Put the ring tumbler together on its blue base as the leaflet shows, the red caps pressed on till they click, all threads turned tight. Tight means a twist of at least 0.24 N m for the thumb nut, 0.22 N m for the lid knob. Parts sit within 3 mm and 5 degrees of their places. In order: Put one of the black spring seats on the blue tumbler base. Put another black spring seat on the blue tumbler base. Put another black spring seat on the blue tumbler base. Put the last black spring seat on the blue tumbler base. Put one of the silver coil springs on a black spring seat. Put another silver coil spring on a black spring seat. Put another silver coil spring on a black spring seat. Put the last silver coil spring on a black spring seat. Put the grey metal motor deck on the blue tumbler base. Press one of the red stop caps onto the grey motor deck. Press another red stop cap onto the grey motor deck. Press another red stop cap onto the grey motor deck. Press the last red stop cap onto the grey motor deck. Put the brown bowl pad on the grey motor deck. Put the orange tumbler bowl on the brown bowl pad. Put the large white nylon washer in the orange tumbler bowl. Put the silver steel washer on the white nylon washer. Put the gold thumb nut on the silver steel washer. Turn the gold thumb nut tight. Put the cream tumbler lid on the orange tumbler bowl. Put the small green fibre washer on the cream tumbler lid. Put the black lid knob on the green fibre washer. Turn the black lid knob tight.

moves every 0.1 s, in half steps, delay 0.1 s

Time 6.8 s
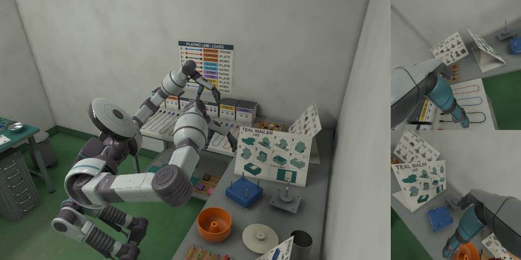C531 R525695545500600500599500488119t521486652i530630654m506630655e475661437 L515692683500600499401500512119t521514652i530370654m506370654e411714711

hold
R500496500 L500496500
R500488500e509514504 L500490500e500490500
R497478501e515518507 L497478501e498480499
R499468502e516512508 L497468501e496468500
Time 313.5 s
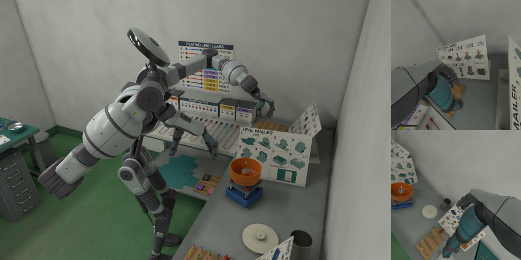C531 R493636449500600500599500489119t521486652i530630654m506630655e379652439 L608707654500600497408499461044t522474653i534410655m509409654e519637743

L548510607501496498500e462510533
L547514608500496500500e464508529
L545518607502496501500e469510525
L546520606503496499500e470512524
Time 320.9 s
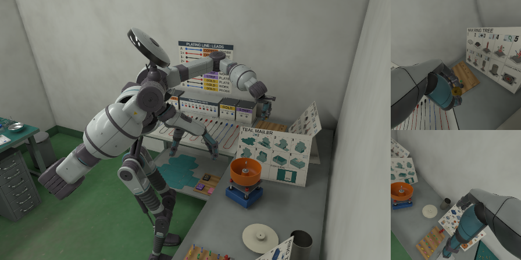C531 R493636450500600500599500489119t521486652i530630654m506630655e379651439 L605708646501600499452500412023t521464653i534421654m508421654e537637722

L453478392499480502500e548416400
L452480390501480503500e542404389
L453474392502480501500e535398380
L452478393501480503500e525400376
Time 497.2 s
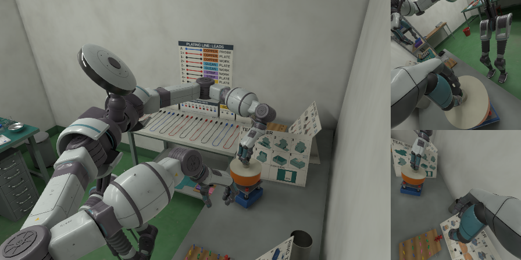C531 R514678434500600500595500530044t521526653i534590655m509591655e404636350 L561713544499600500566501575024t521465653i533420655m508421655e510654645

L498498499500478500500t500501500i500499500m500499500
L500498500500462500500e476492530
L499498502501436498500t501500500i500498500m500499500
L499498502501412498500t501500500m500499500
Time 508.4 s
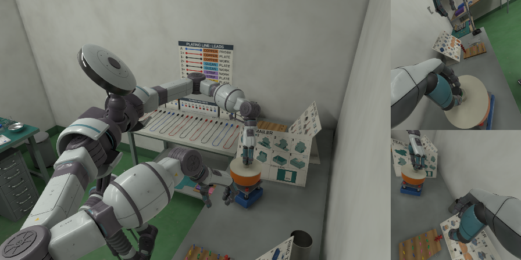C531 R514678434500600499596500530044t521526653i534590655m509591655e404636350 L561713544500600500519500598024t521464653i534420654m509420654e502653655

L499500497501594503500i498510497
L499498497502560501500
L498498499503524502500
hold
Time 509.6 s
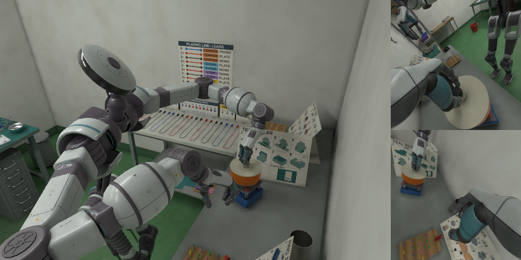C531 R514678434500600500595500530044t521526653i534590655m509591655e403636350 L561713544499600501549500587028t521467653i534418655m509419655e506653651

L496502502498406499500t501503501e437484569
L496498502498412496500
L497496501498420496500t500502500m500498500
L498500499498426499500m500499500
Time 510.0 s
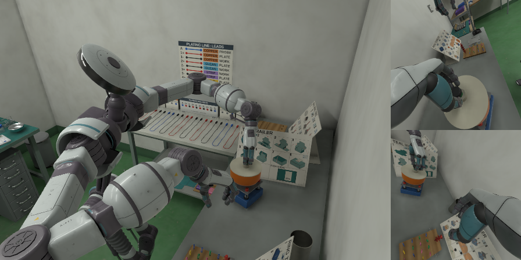C531 R514678434500600500595500530044t521526653i534590655m509591655e404636350 L561713544499600501487499599035t521470653i534415655m509415655e495650662

L500502500498430499500e472484525
L500500500499430497500
L500498500499430497500t500499500
L498500499499430497500
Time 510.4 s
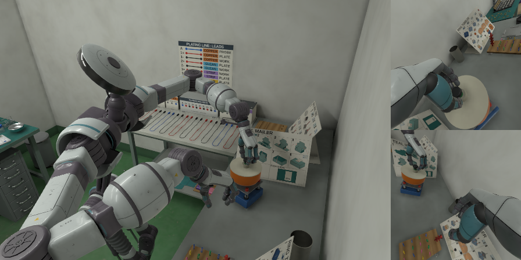C531 R514678434500600500595500530044t521526653i534590655m509591655e404636350 L561713544498600500441499581036t521470653i534414655m509414655e491648665

L500500500499428497500
L500500500501422498500
L500500500501416498500
L501500498504408498500
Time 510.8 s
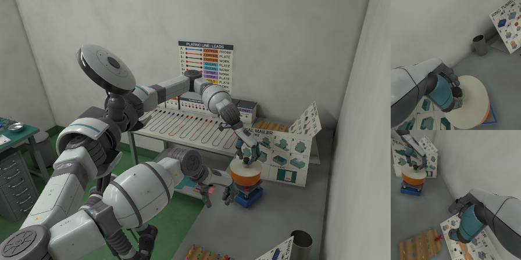C531 R514678434500600500596500530044t521526653i534590655m509591655e404636350 L560713544498600499409499541035t522469653i534414655m509414655e494650662

L501500498504400498500
L499500497504394498500e580512413
L499502497504394498500
L501498498506426499500
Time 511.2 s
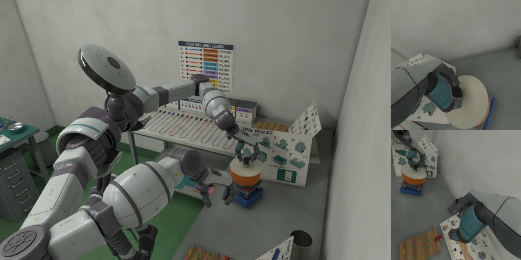C531 R514678434500600499596500530044t521526653i534590655m509591655e404635350 L560713544499600498404499472035t521469653i534414655m509414655e508653648

L501500498504466500500
hold
L498500503
hold
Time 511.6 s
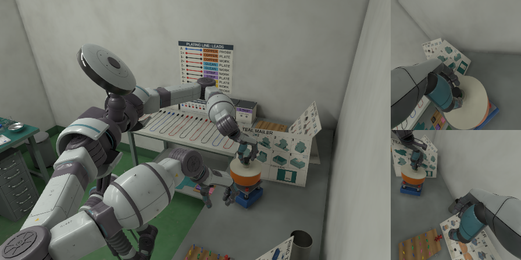C531 R514678434500600500595500530044t521526653i534590655m509591655e404635350 L560713544500600499414499450035t522469653i534414655m509414655e511654643

hold
L501502498502502501500t500498500i500503500m500503500
L501502498500504500500t500496500i500505500m500505500
L500500500500506500500i500505500m500505500
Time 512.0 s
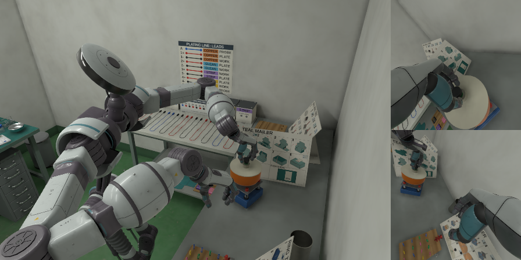C531 R514678434500600500596500530044t521526653i534590655m509591655e404636350 L560713544499600500413499451032t522469653i534416655m509416655e511654643

L499498502500508500500t500497500i500505500m500505500
L499498502500510500500t500496499i499503499m500503499e495490508
L499500502500512500500t501482495i498509497m499509496
L500500500500520500500t502470490i498514495m499514493
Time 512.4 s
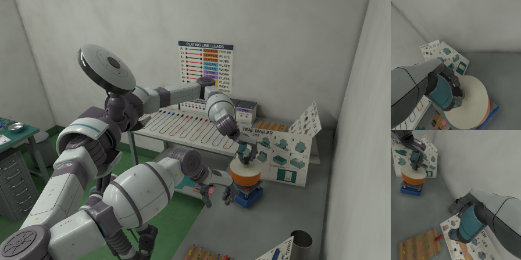C531 R514678434500600500596500530044t521526653i534590655m509591655e404636350 L560713544499600500410499456026t522466653i534420655m509419655e510653645

L500500500500534500500t502470490m499514494
L499498502498562499500t502470490i498515496m499514495
L501498503497588501500e435486572
L501498503497598501500t503472491i498514496
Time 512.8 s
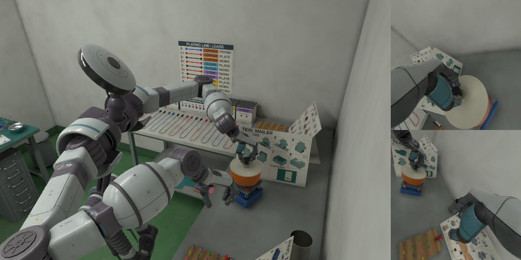C531 R514678434500600500595500530044t521526653i534590655m509591655e404636350 L560713544499600500402499479023t522464652i534421654m509420654e506653650

L501500503497598501500t502475492i498513496m500512495
L501500503497590501500t501478493i499511496m500511495
L502500501497582501500t501480494i499510497m500510496e464480534
L502500501497578501500t500481494m500509496
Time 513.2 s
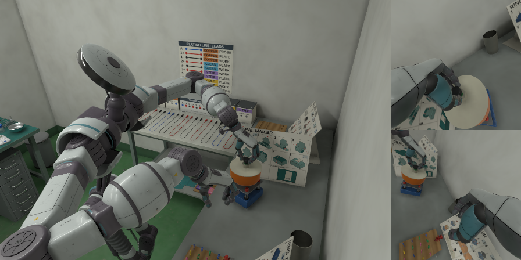C531 R514678434500600500596500530044t521526653i534590655m509591655e404636350 L560713544499600501414499550023t522464653i534421654m509420654e493649664

L502498501497574501500t500482495i498509498m500509497
L502498501496572502500
L502498501496570502500e506498494
L502498501499572502500
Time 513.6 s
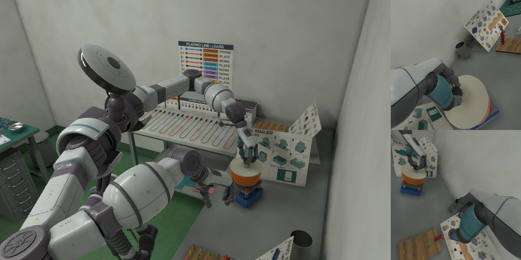C531 R514678434500600500596500530044t521526653i534590655m509591655e404636350 L561713544500600500450500587024t522465653i534420655m509420654e492648665

L503498499499572502500
L501500498499574502500
L503500499499582502500t500483495i499509497m500508496
L501500498501592503500
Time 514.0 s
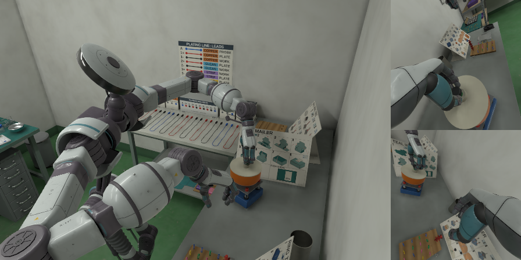C531 R514678434500600500596500530044t521526653i534590655m509591655e404635350 L561713544500600500499500600024t522465653i533420655m509420655e498651659

L501500498501600503500t500484496m500508497
L501498498501600503500t500482495m499509496e568512420
L501498498502570501500t500481494i498510497m499510496
hold
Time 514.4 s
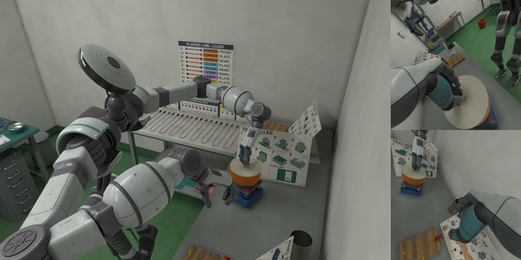C531 R514678434500600499596500530044t521526653i534590655m509591655e404635350 L561713544500600499562501579024t522464653i534420654m509420654e509654646

L499498497502506501500t500480494
Lt501479494i499511497m500511496
hold
Lt501483495i499509497m500509497
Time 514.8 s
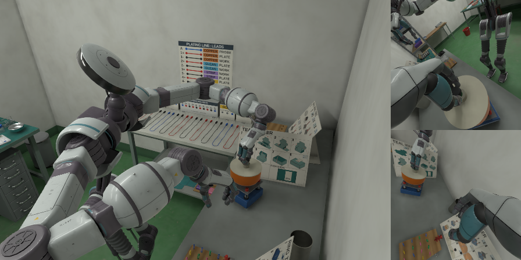C531 R514678434500600499595500530044t521526653i534590655m509591655e403635350 L561713544500600499566501575024t522464653i534421654m509420654e510654645

L498498499502496501500t500493498i499503499m500503499
L500498500500492500500t499500500i499499500m499500500
L500498500500480500500t500501500m499499500
L500498500500466500500i500499500m500499500
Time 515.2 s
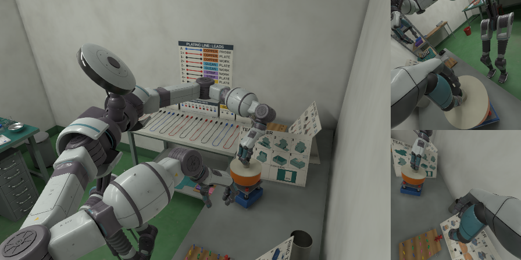C531 R514678434500600500596500530044t521526653i534590655m509591655e403635350 L561713544500600500563500577026t521466653i534420655m509419655e509654646

L500500500500438500500i500499500m500499500e461492549
L499500502500412500500t500502500i500497500m500497500
L498500503498406499500i499496500m500497500
L496498502498412499500t501503500e443480559
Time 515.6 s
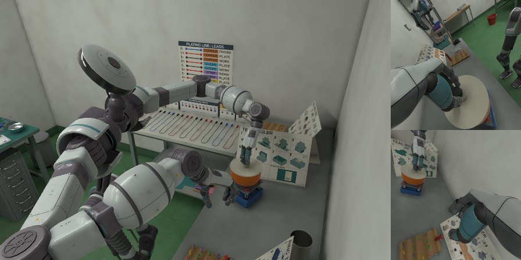C531 R514678434500600500595500530044t521526653i534590655m509591655e404636350 L561713544499600501520499598030t521468653i534417655m508417655e500652657

L497500501498418499500t501501500i500498500m500498500
L498500499499424497500
L500502500499428497500
L500498500498430496500
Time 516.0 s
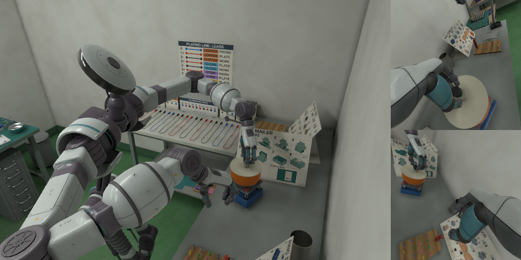C531 R514678434500600500595500530044t521526653i534590655m509591655e404636350 L561713544499600501465499594034t522469653i533415655m508415655e493649664

L498500499499430497500m501500500
L497500501499432497500
L500502500501430498500
L500502500501424498500t500501500
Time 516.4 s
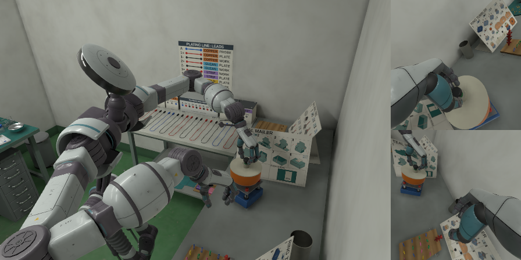C531 R514678434500600500596500530044t521526653i534590655m509591655e404636350 L561713544499600500429499571034t522469653i534415655m509415655e491649665

L501502498501416498500
L501500498501408498500e548508455
L498500499503400499500
L498500499504396498500e576508418
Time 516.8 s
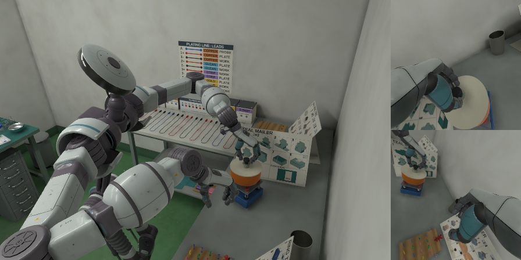C531 R514678434500600499596500530044t521526653i534590655m509591655e404635350 L561713544499600498401499512035t522470653i534415655m509415655e500651657

L499504497506394499500
L501500498506418499500
L499500497504458500500
hold
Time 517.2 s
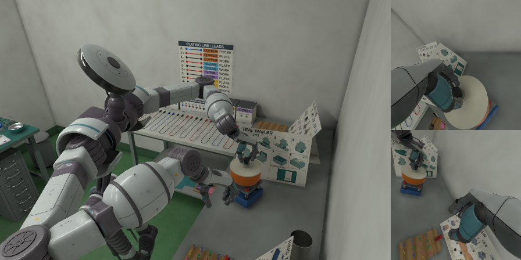C531 R514678433500600500596500530044t521526653i534590655m509591655e404636350 L561713543500600498413499451035t522470653i534414655m509415655e511654644

hold
hold
hold
L501502498502502501500t500499500i500502500m500502500
